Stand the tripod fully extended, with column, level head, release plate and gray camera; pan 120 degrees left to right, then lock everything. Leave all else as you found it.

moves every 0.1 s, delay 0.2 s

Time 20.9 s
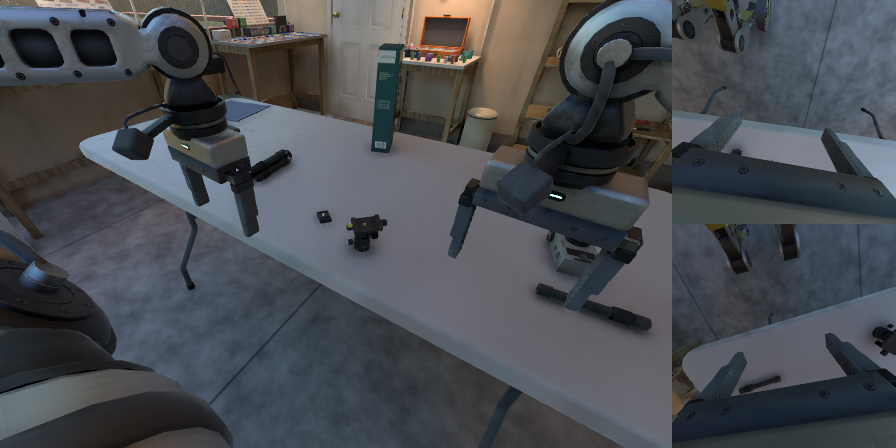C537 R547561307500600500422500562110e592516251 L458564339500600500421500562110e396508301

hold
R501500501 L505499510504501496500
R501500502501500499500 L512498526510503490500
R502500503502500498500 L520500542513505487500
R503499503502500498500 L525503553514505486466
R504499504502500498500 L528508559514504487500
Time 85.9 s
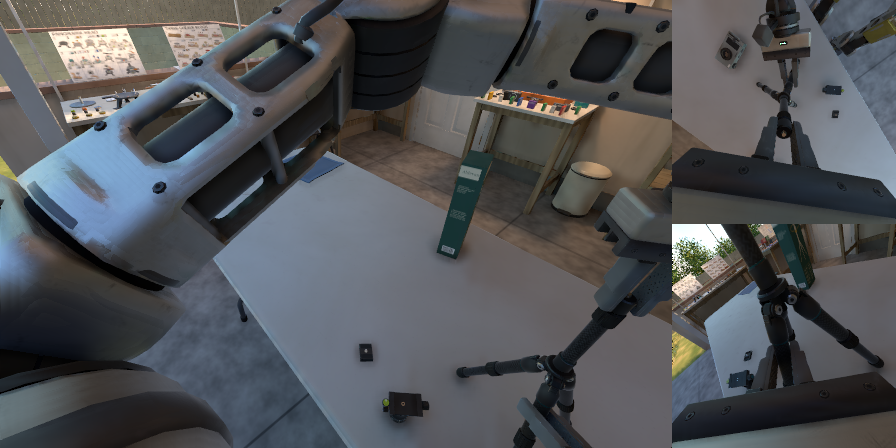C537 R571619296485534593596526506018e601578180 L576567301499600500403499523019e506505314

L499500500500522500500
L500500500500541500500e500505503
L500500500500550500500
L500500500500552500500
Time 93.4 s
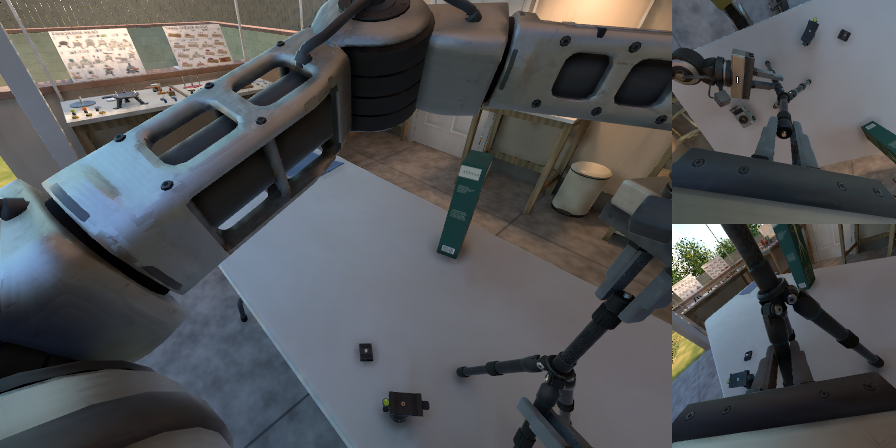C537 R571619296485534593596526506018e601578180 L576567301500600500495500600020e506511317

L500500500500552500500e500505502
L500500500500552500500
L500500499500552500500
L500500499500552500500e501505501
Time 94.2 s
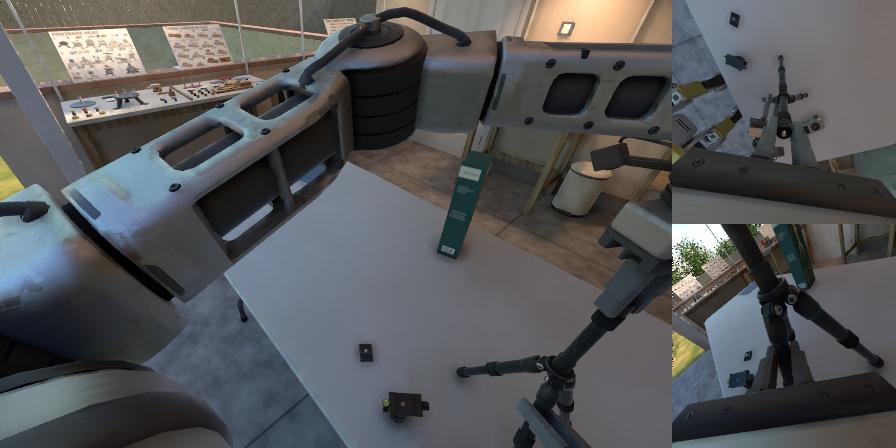C537 R571619296485534593596526506018e601579180 L576568301500600500600500507020e507516319

L500500500500552500500
L500500500500552500500e500503501
L499500500500552500500
L499500500500551500500
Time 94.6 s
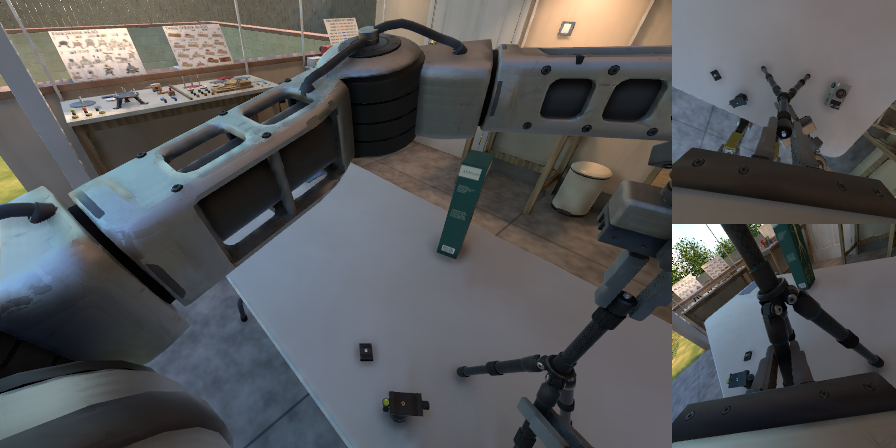C537 R571619296485534593596526506018e601578180 L576568301500600500576500435020e507518319

L500500499500548501500e501502499
L500500500500542501500
L500500500500526500500
L500498500500510500493
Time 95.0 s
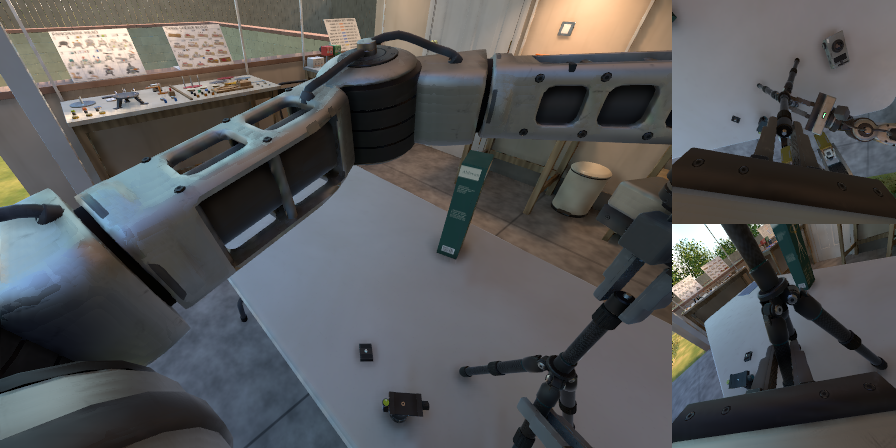C537 R571619296485534593596526506018e601578180 L576568301500600500512500401020e507519319

L500490500
L500481499
L500476499
L500475499
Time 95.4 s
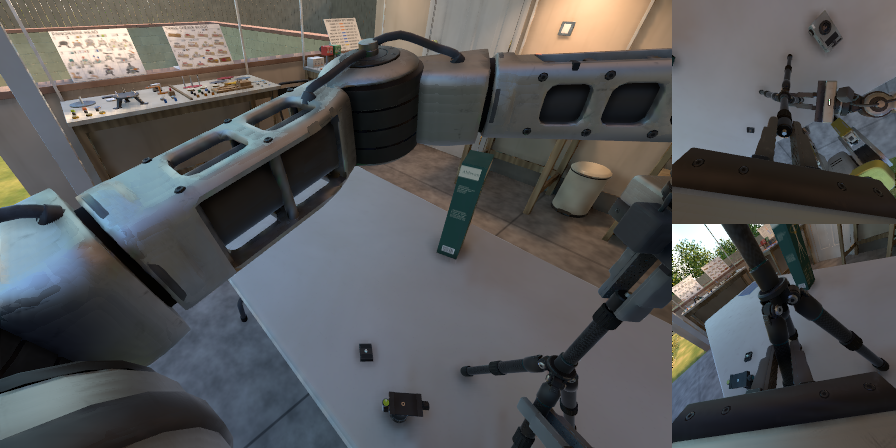C537 R571619296485534593596526506018e601579180 L576566301500600500489500401019e507519319

L500476500
L500477500
L500478500e500486494
L500482500
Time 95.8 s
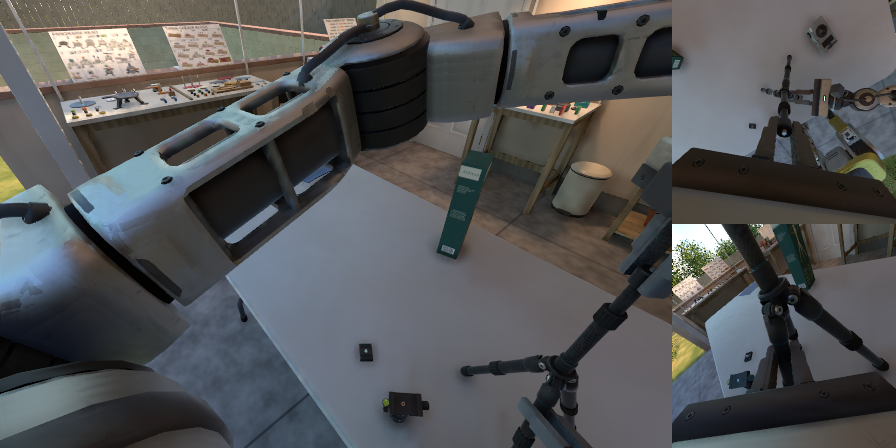C537 R571619296485533593596526506018e601579180 L576556301500600500489500401019e508514317

L500489499
R500500500500499499524
hold
hold
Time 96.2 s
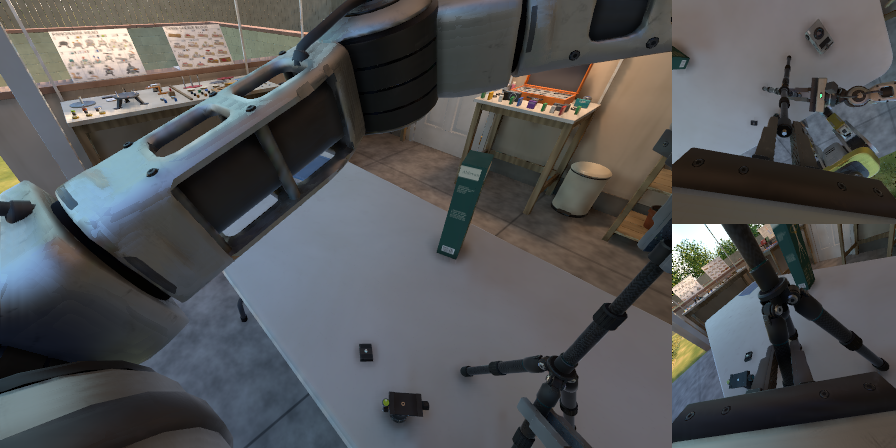C537 R571619296485534593596526506018e601579180 L576549301499600500489500401019e508510315

hold
hold
hold
R501497490
R503493482
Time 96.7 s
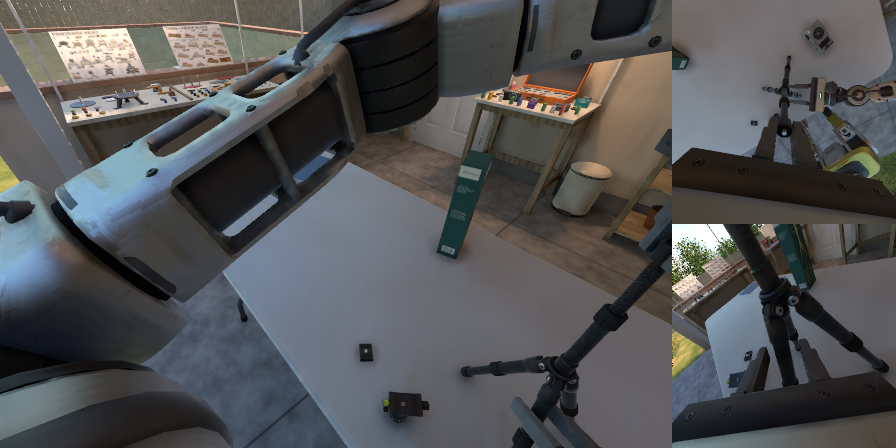C537 R571619296485534593597525507042e601578180 L576549301499600500489500401019e508510315

R503488482
R503482489501501500500 L500498500
R504467497506503496500
R504453502511505493500
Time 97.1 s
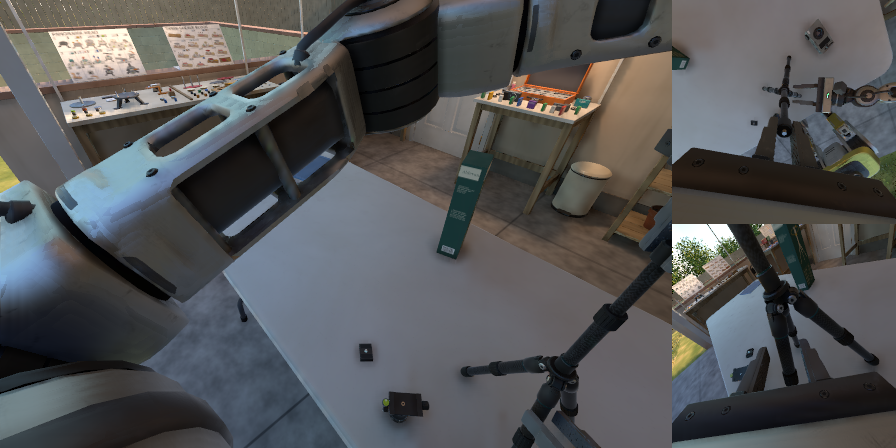C537 R572616291485534593597525507042e602575175 L576549301499600500489500401019e508510315

R504444506514506491500 L499498500
R505441509515506490500
R505442511514507490500 L500498500
R505445512513507490500
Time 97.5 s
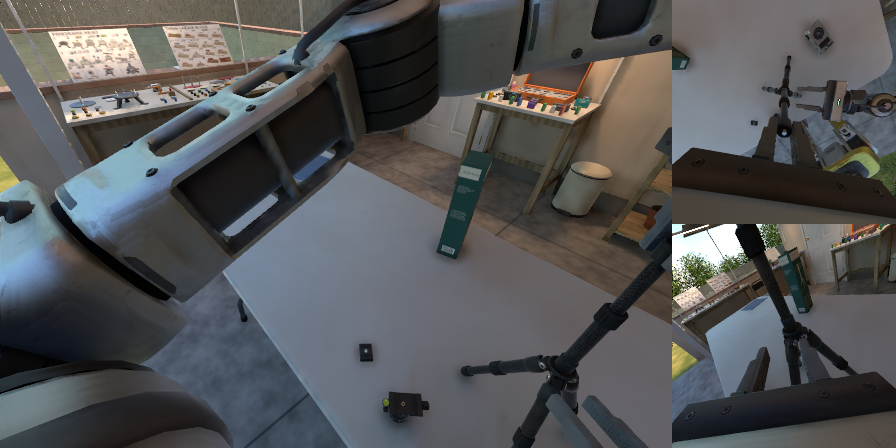C537 R574598291493522597599516503042e602572171 L576549301499600500489500401019e508510315

R504456511511506492500 L500498500
R502470510507504495500 L500498500
R502484513504502497500
R501494516
